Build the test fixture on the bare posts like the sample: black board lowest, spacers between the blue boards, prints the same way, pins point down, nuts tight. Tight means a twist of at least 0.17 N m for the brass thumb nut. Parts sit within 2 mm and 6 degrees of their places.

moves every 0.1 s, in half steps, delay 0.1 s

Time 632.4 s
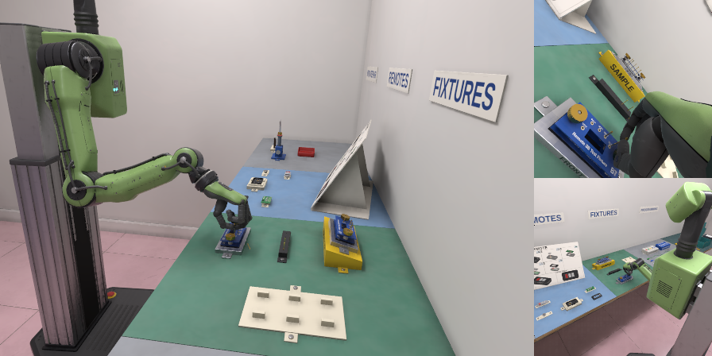C518 R483607460512595472599486494000t518538606i519552608m507543571r490540563e383585470

hold
hold
hold
R498498500
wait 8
R500504500
R500508500
hold
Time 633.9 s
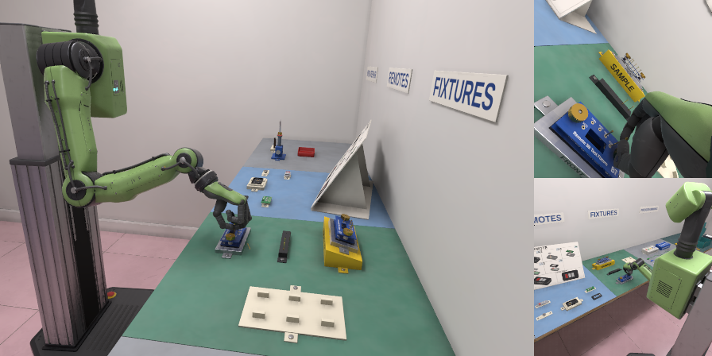C518 R483607460512595472599486494000t518538606i519552608m507543571r490540563e383585470

hold
hold
hold
R500504500
R500508502500498498500
R500512502
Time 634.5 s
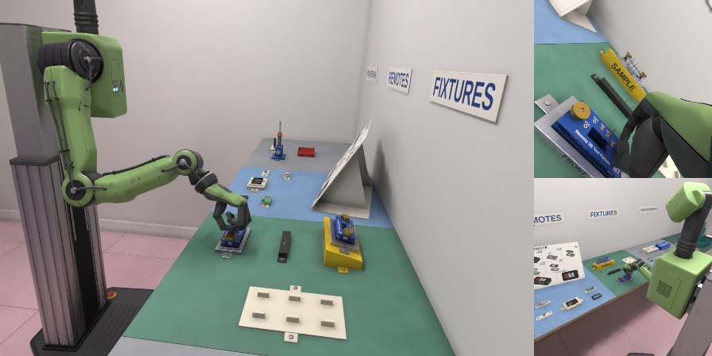C518 R483609460512595472599486494000t518538606i519552608m507543571r490540563e383586470

R500512500
hold
hold
hold
R502502500
hold
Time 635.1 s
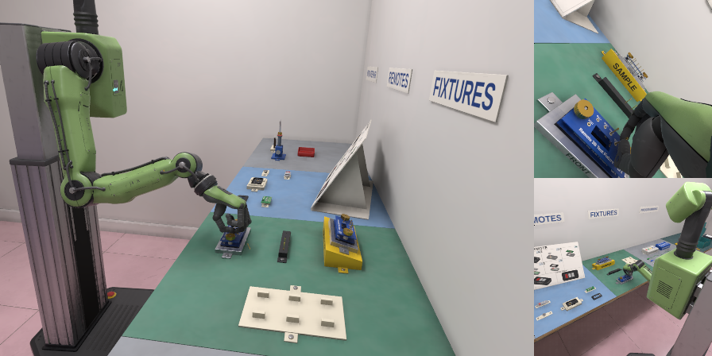C518 R483610460513595472599485495000t517538605i519552608m507543571r490540563e382586471

hold
hold
R500500500
hold
hold
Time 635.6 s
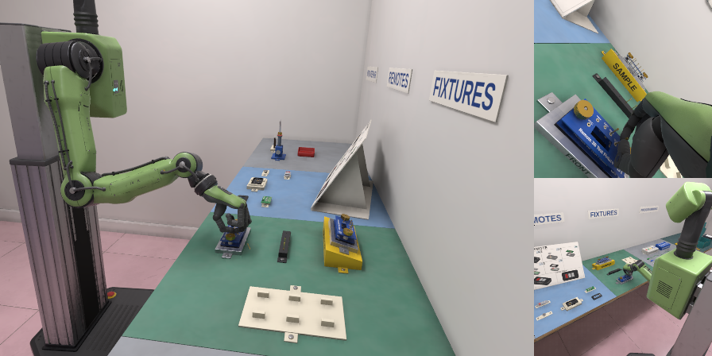C518 R483610460513595472599485495000t517538606i519552608m507543571r490540563e382586471

hold
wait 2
Rt500499500i500499500
Rt500498500i500502500
Rt500497500i500503500
Rt500496501i499505500
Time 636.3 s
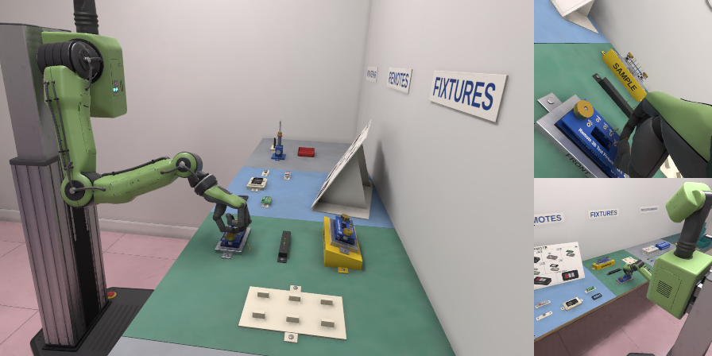C518 R483610460513595472599485495000t517537605i519553608m507543571r490540563e382586471

Rt500493501i499508500m500500501r500500501
Rt500492502m500500502r500500502
hold
Rm500500502
Rt501500500r500500501
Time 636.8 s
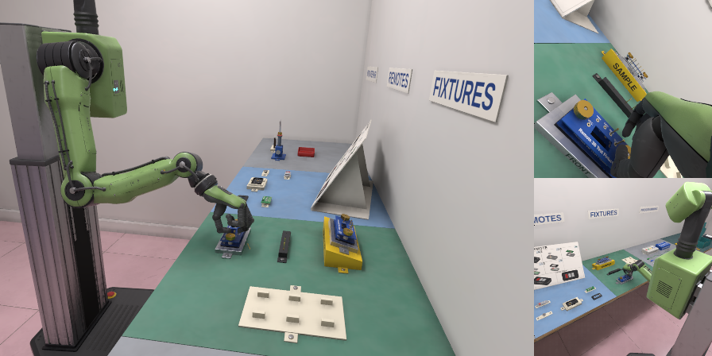C518 R483610460513595472599485494007t517529607i518561608m507543573r490540565e382586471

hold
Rt500502500
Rt500504500
hold
Rt500503499
R500498500
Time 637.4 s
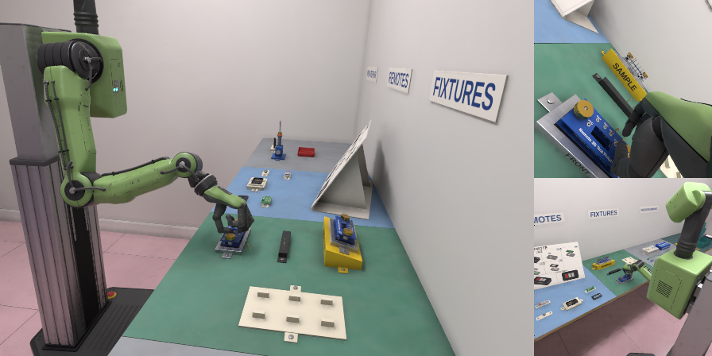C518 R483610460513595472599485494005t518532607i518561608m507543574r490540566e382586471

R498492500500502500500
R506484499
R526480495500502500500t500499500
R553486491
R577496488
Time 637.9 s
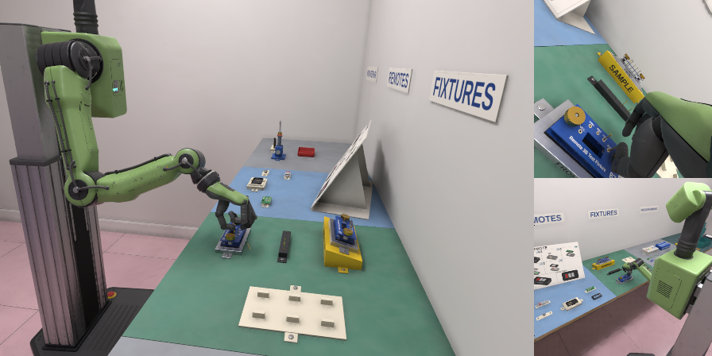C518 R486607459513595472599485493004t518533606i518561608m507543574r490540566e384585470

R589504486502500500500
R593506486
R587506487500498500500
R575504489
R559504492500498500500
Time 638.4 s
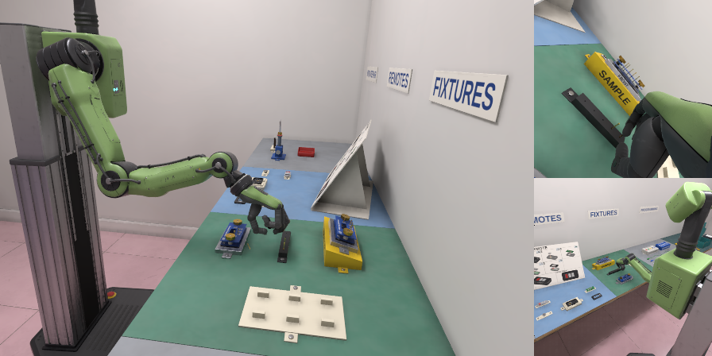C518 R508608456512596473599486494004t518533606i518561608m507543574r490540566e405579474

R545502492
R530500495
hold
hold
hold
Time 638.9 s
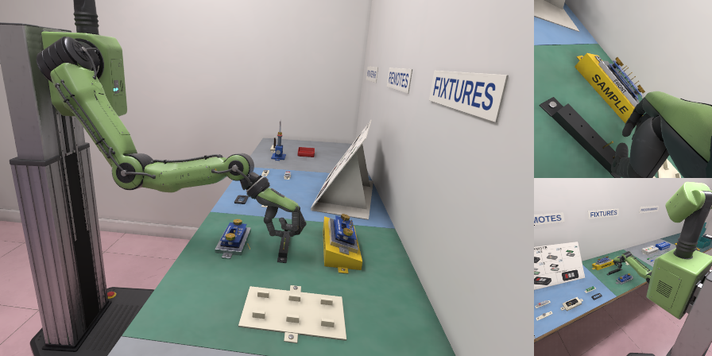C518 R517608455513596474599486495005t518533606i518561608m507543574r490540566e414573475

hold
R499514506500498498500
R500526512500494498500
R500532510
R501524506500498498500
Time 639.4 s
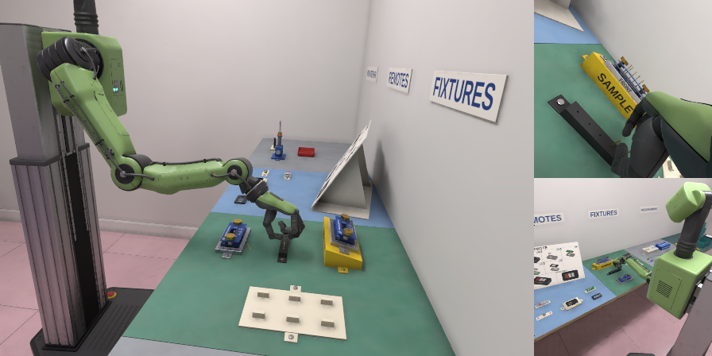C518 R517611457514595474599485497005t518533606i518561608m507543574r490540566e413574475

R500514502
hold
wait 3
R500498498498500500500
hold
hold
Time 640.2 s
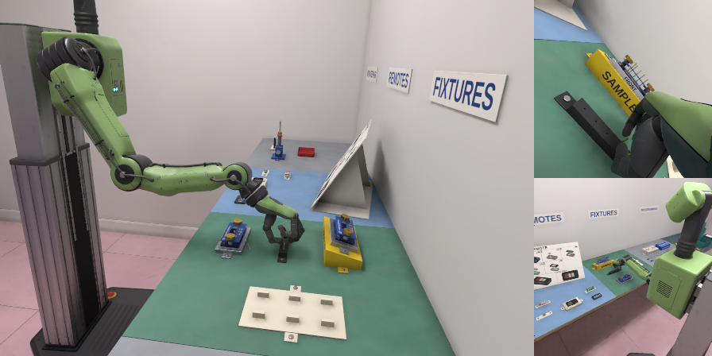C518 R517614457515595473599484498005t518533606i518561608m507543574r490540566e413574476

R500500500500500502500
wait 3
R500498502
hold
hold
R500500500
hold
Rt500504500i501495500
Rt500505500
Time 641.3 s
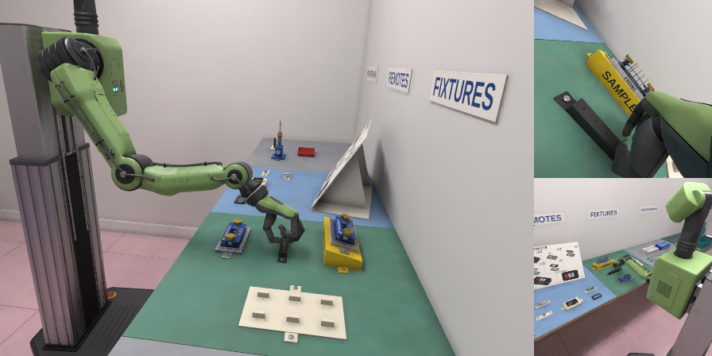C518 R517613457514595473599485498004t518533606i518561608m507543574r490540566e413574476

Ri500495500
Ri500495499
Ri500495499
Rt500501500
Rt499502500i500497500
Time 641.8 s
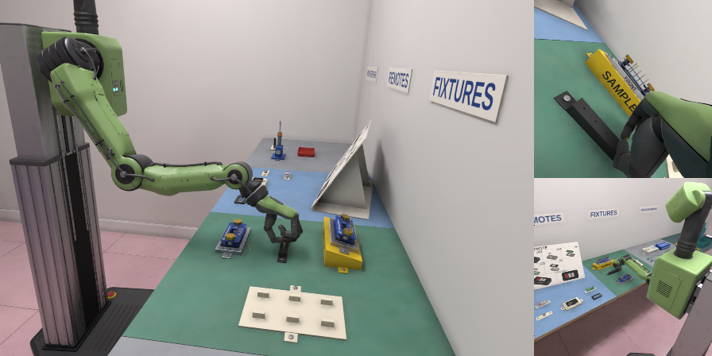C518 R517614457514595473599485498000t518537606i519553608m507543574r490540566e413574476

Rt500499500i500499500
Rm499500499r500500499
Rt500501499i500498499m499500498r500500498
hold
hold
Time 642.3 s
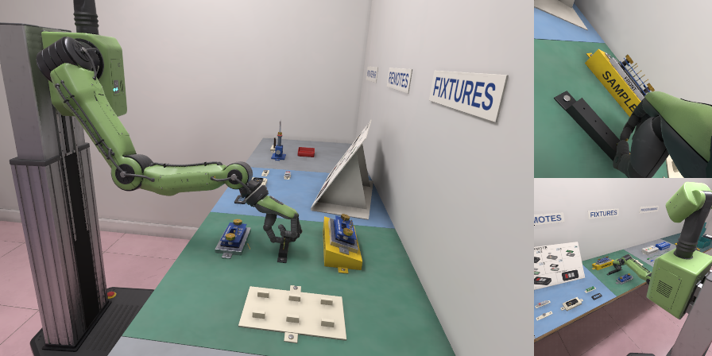C518 R517614457514595473599485498000t518537606i519552608m506543573r490540565e413574476

R490480504502502500500m500500499r500500499
R475462508504504499500
R445458520
R420466528
R412470532
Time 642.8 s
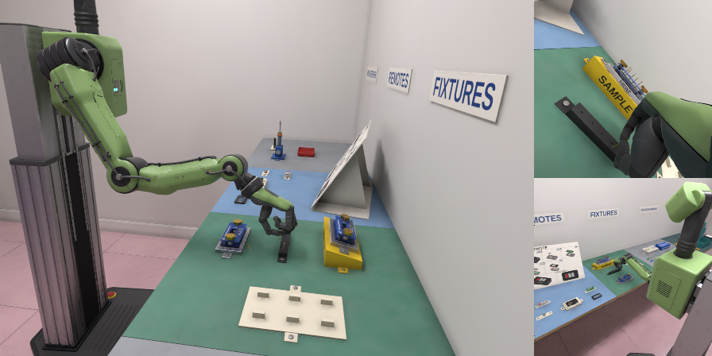C518 R509607459514596475599485496000t517537606i519551608m506543572r490540563e405579475

R420472528500498500500
R437480523
R456486516
R477492508
R492498503
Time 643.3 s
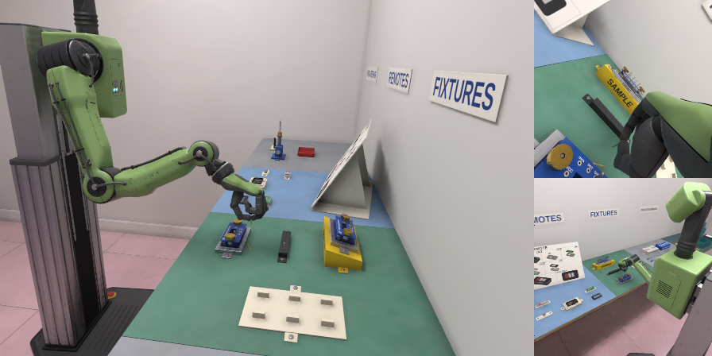C518 R493601465515596475599484496000t517537606i519551608m506543572r490540563e393584475

hold
hold
R479504508504502501500
R460510515507504503500
R464522512
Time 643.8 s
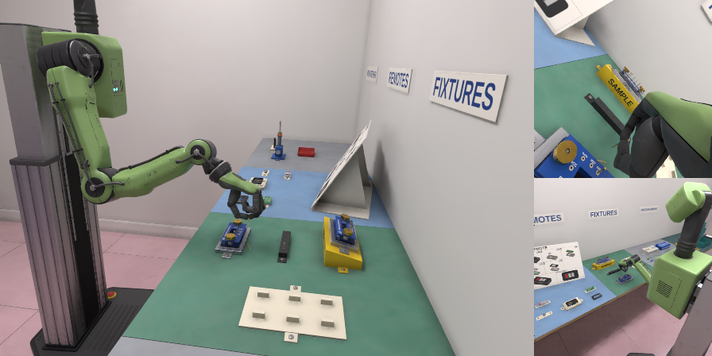C518 R491602465514596475599485496000t517537606i519551608m506543572r490540563e392584475

R483528507
R496522503502500502500
R500510502
hold
hold
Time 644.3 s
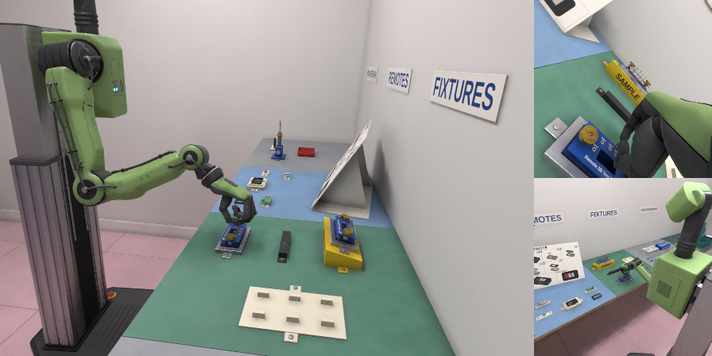C518 R486606467512597478599486494000t517537606i519551608m506543572r490540563e387586476

R500498500
hold
hold
R500502498500500498500
R500504498
hold
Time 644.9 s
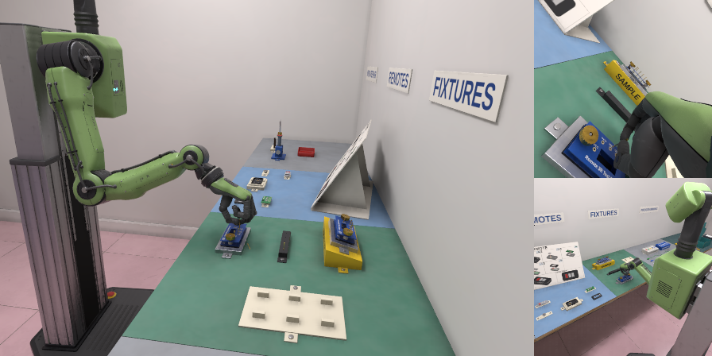C518 R486607467513597478599486494000t517537606i519551608m506543572r490540563e386586476

hold
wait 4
R498502500
hold
hold
hold
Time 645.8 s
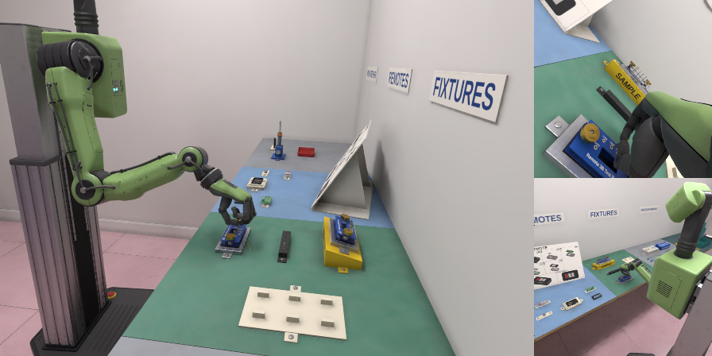C518 R486607467513597478599485494000t517537606i519551608m506543572r490540563e386586476

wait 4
R500502502498498500500
R500506502
hold
R500502500500500500500
hold
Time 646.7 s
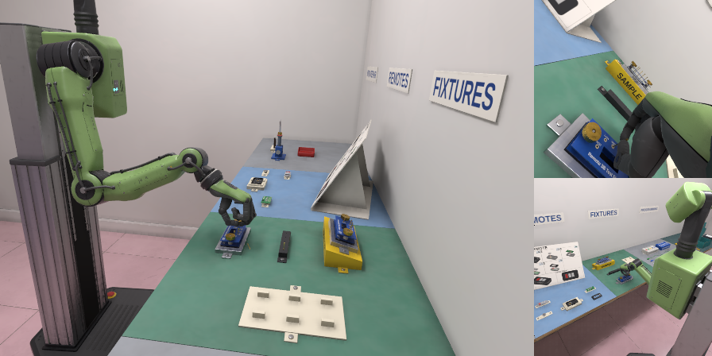C518 R486608467513597478599485495000t517537606i519551608m506543572r490540563e386586476

hold
R502506500
R502514500
R500518500500498500500
R498516502498496500500
hold
R500502500
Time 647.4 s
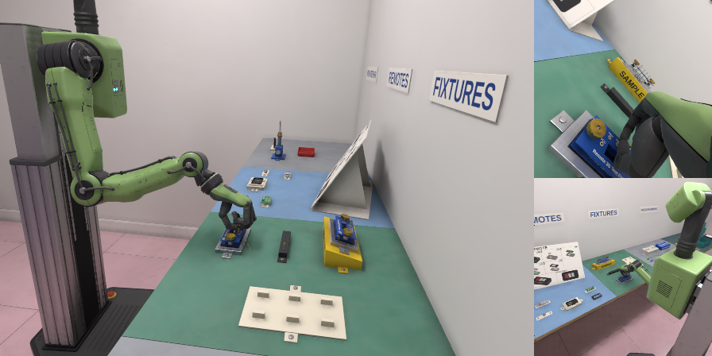C518 R486611467513596477599486497000t517537606i519551608m506543572r490540563e385587476

R502500500
hold
Rt501501500
Rt500501500i500499500
Rt500499500i500501500
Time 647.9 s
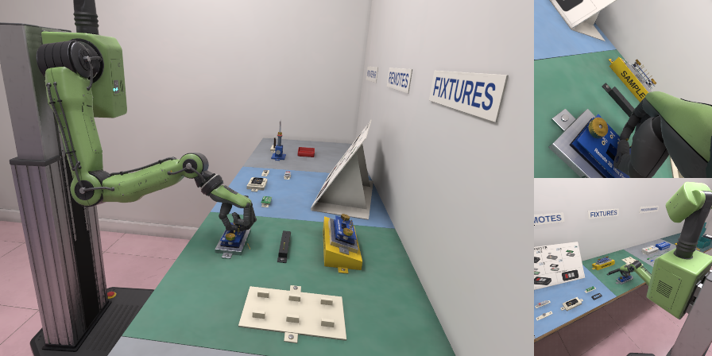C518 R486611467513596477599486497000t517537606i519551608m506543572r490540563e385587476

Rt500498500i500502500
Rt500496500i500504500
Rt500495501i499505500
Rt500496500i499508500m500500501r500500501
Rt500499500m500500502r500500502
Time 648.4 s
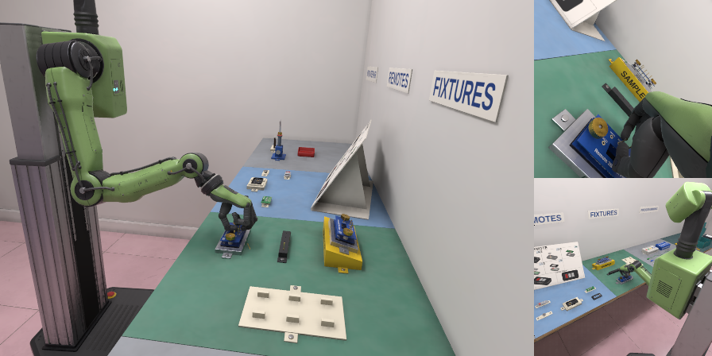C518 R486611467513596477599486497003t517532607i519557608m506543572r490540564e385587476

hold
Rm500500502
Rr500500501
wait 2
R496490501
R498482498500502500500
R510474490
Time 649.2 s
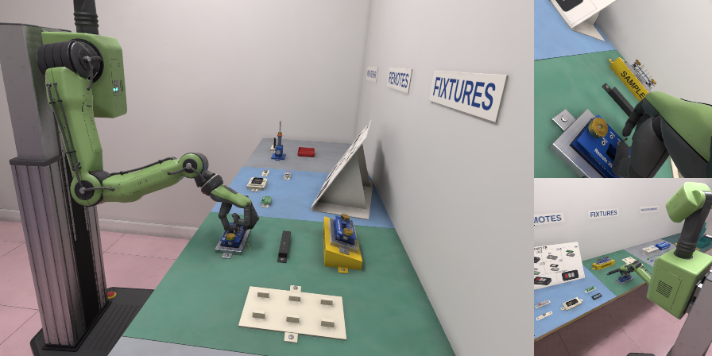C518 R486610467513596477599486497004t517533606i518561608m506543574r490540566e385587476

R531474480498504498500
R557484466496504499500
R575498454496504501500
R583504451496504501500
R581504451498504498500
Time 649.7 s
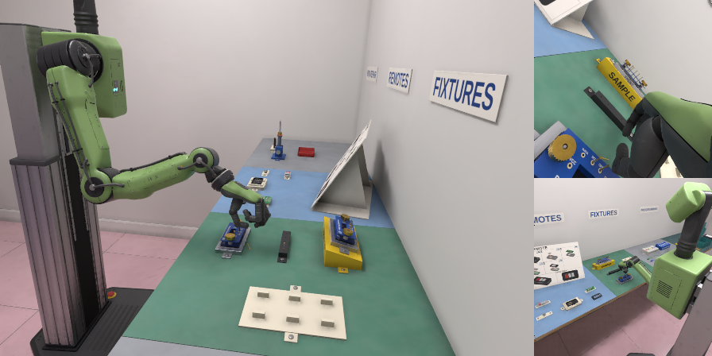C518 R498607460512596474599486494004t517533606i518561608m506543574r490540566e399581473

R571502455498504498500
R562502461498504498500
R547502469
R535500478500502498500
R518498489
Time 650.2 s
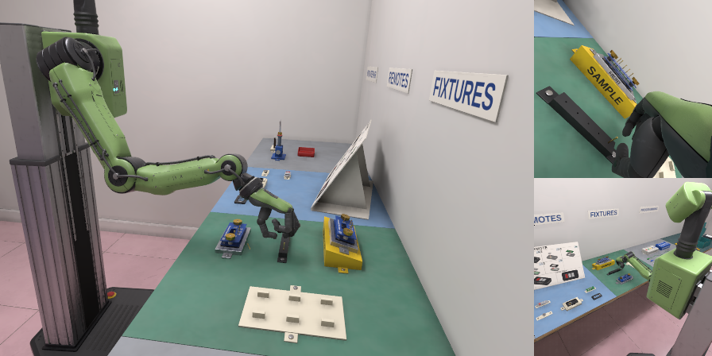C518 R514607450512595473598485491004t517533606i518561608m506543574r490540566e413573472

R505498495
hold
hold
R499516506500498500500
R500530510500496500500
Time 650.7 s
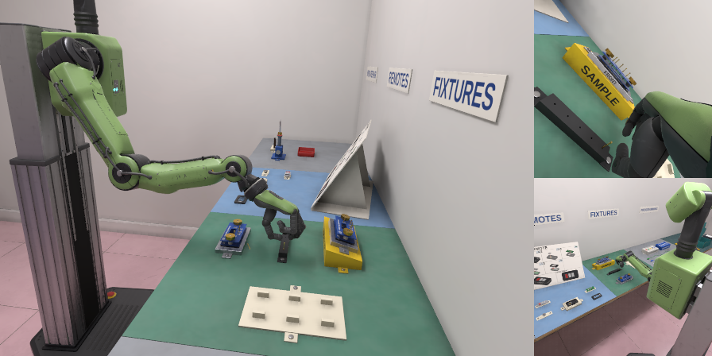C518 R516607449513595472598484491004t517533606i518561608m506543574r490540566e413573472

R500534510
R501526504500498500500
hold
R500506502
R500500502
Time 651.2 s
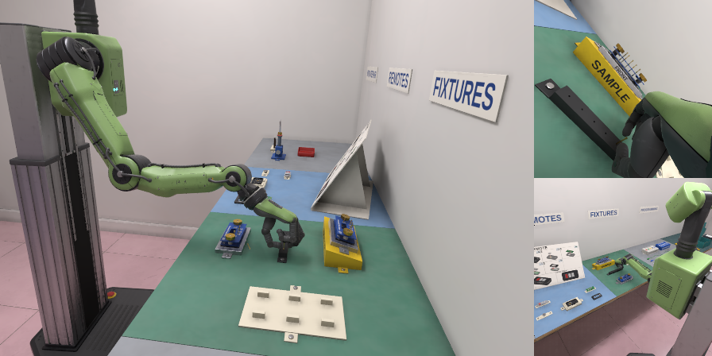C518 R516614450513595473599485493004t517533606i518561608m506543574r490540566e413573473

hold
hold
Rt500505500i500495500
hold
Ri500495500
Ri500495500
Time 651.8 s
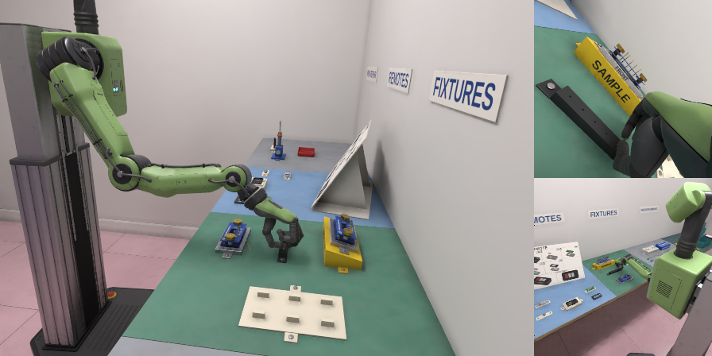C518 R516614451513595473599485493000t517537606i518557608m506543574r490540566e413574473

Ri501495500
Rt500501500i501495500
Rt500502500
Rt500499500i500499500
Rt501500499i500499499m500500499r500500499
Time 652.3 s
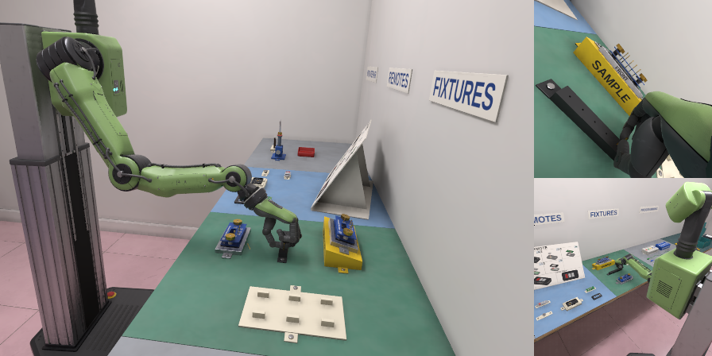C518 R516614451513595473599485493000t517538607i519552609m506543574r490540566e413573473

Rt500501499i500498499m500500498r500500498
Rt500502499
Rm500500498
hold
Rr500500499
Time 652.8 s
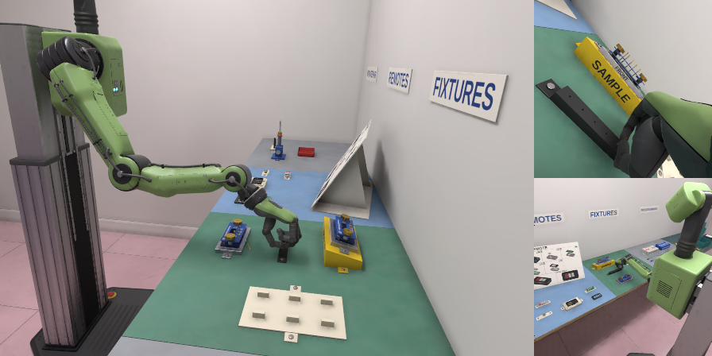C518 R516614451513595473599485493000t517538606i519552608m506543571r490540563e413573473

hold
Rt500501500
Rt500500499i500499500r500500501
Rt500498500i500502500r500500501
Rt500497500i500503500
Rt500495501i499505500
Rt500494501i499509500m500500501
Rt500498500i499507500m500500502r500500501
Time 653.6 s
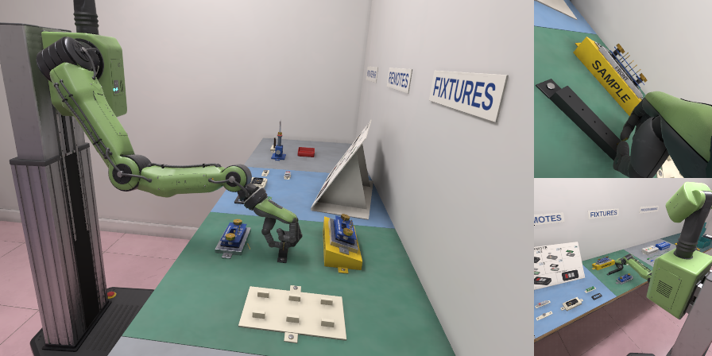C518 R516614451513595473599485493001t517534607i519555608m506543571r490540564e413573473

hold
Rr500500502
Rm500500501r500500501
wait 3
R498498502
hold
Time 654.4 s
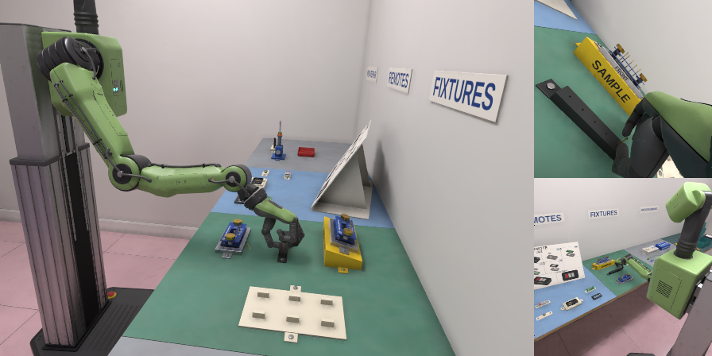C518 R516614451513595473599485493004t517533606i518561608m506543574r490540566e413574473

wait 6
Rt500505500i500494499
hold
hold
Ri501495500
Ri501495500
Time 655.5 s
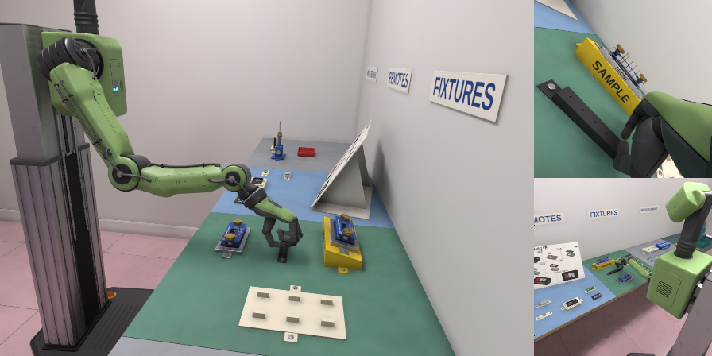C518 R516614451513595473599485493000t517537606i519556608m506543574r490540566e413574473

Rt500501500
Rt500502500
Rt501500499
Rm500500499r500500499
Rm500500498r500500498
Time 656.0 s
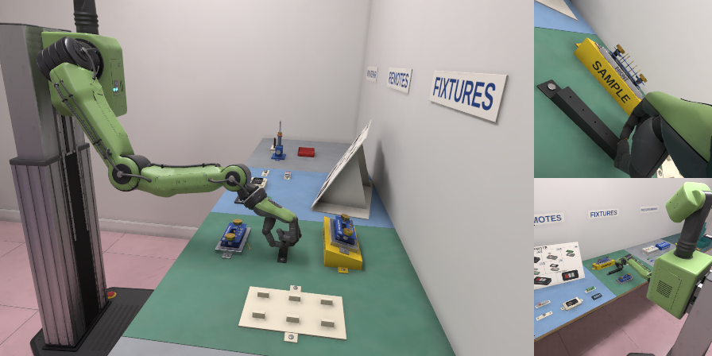C518 R516613451513595473599485493000t517538606i519552608m506543574r490540566e413574473

Rt500502499
Rt500502500i500499499
hold
R500492502502502500500m500500499
R496476503506506501500
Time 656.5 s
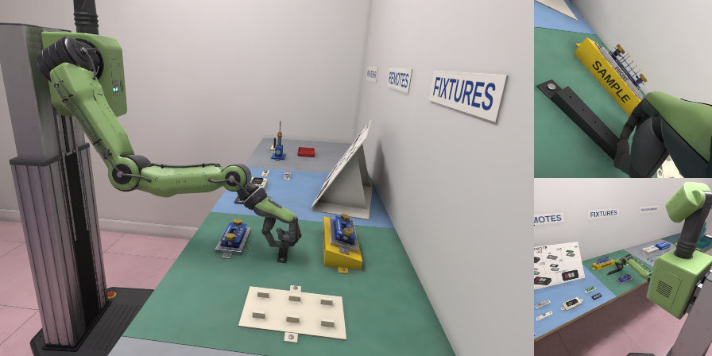C518 R516613451513595473599485493000t518538606i519552608m506543572r490540564e413574473

R482466513506506501500
R459468530
R439474545500496502500
R428474551500492500500
R430476551500492500500
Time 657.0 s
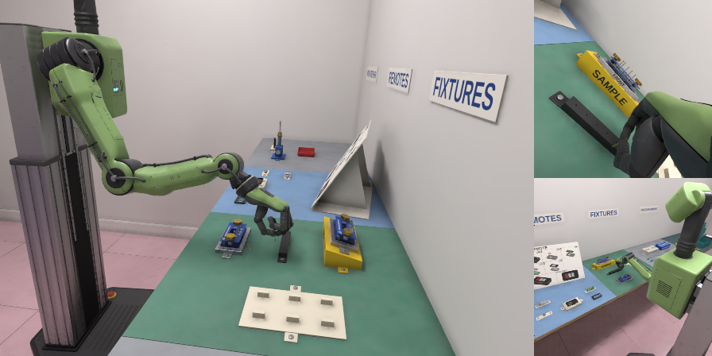C518 R507606457512596476599485491000t518538606i519552608m506543571r490540564e403579474

R437480544500494500500
R451484535500496500500
R462488527502496502500
R477494518
R490496510
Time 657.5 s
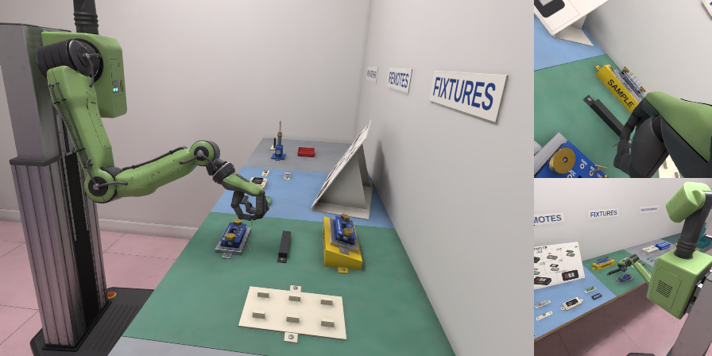C518 R494602466514596477599485495000t518538606i519552608m506543571r490540564e394584476

hold
hold
hold
R480506514502498500500
R464512525502496500500
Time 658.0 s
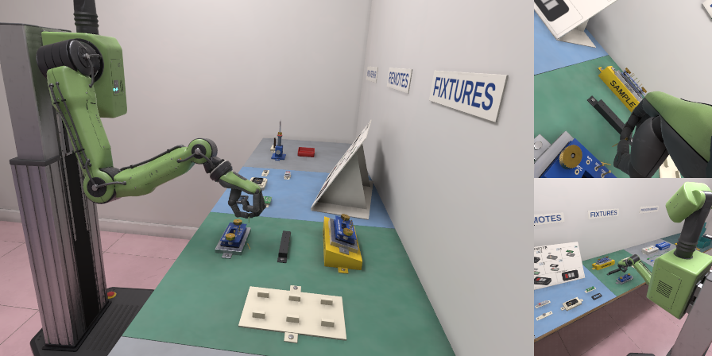C518 R492601467513596477599485495000t518538606i519552608m506543571r490540564e394584476

R465522522502496500500
R484526511
R496522503
hold
hold
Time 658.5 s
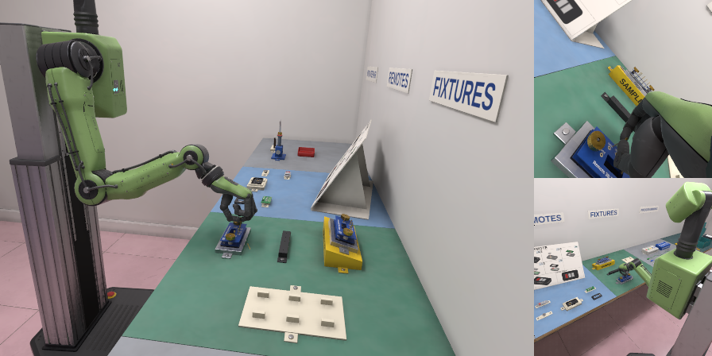C518 R487606471514597479599485497000t518538606i519552608m506543571r490540564e387587478

hold
R498502502
R498504502500498498500
hold
R498500500500500500500
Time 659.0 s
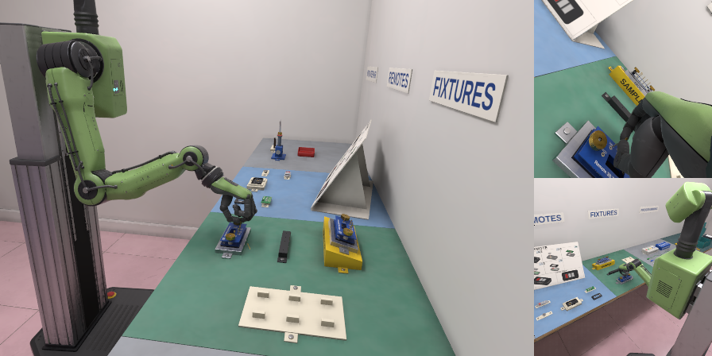C518 R486607471515597479599484498000t518538606i519552608m506543571r490540564e386587478

R500500500
hold
hold
hold
R500502500
R500506500
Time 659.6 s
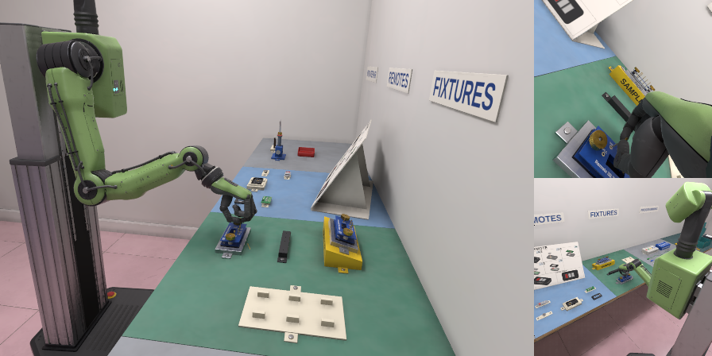C518 R486607471514597479599485498000t518538606i519552608m506543571r490540564e386587478

hold
hold
Ri500499500r500500499
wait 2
R498492502498498502500t500500499i500500499
R499484504496496503500t500498500i499504500m500500501r500500501
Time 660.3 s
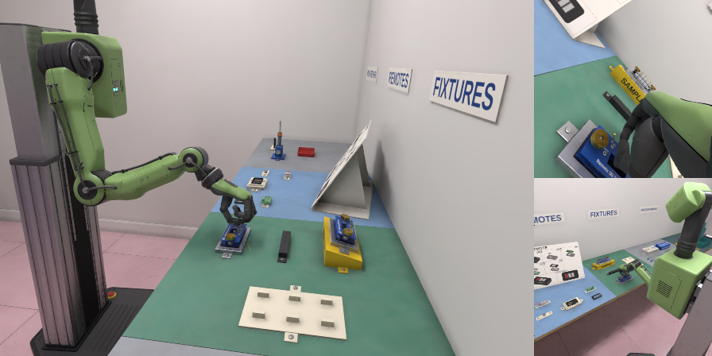C518 R486607471514597478599485498000t518538606i519551607m506543571r490540563e386587479

R499486506494494503500t500495501i499508501m500500502r500500503
R499494506492490503500t500495501i499509501m500500502
R499500508492490503500t500496500m500500502
R501500508492488503500
R501500508492488503500
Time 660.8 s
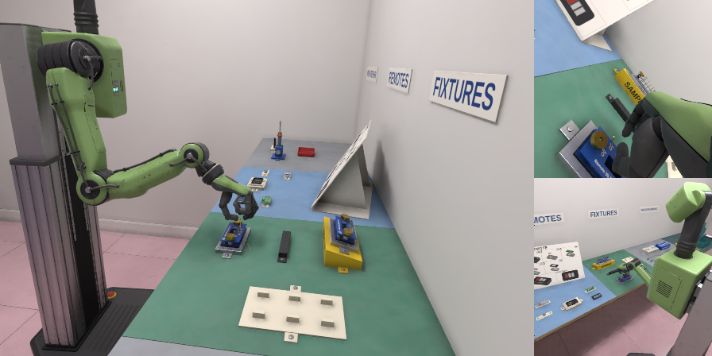C518 R486606473513596474599488507004t518533606i518561608m507543574r490540566e387587480

R499500508492488503500
R499500508492488503500
R499500506492488503500
R501500506492488503500
R501500508492490503500
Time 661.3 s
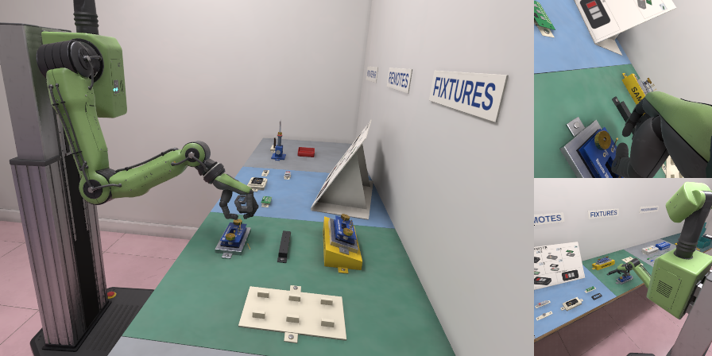C518 R486606474514594468598492518004t518533606i518561608m507543574r490540566e388587482

R499500508492488503500
R499500508492488503500
R499500508492488503500
R499500508492488501500
R499500506492488501500
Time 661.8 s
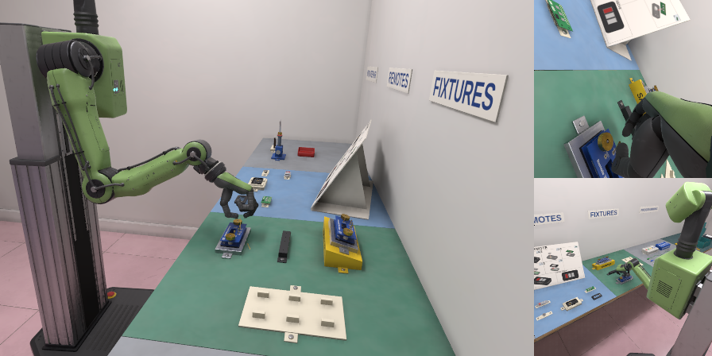C518 R486605476515592463596496528004t518533606i518561608m507543574r490540566e389587484

R499502506492490503500
R500506500494494503500
R501514494
R500516490498500498500
R500516490499502496500
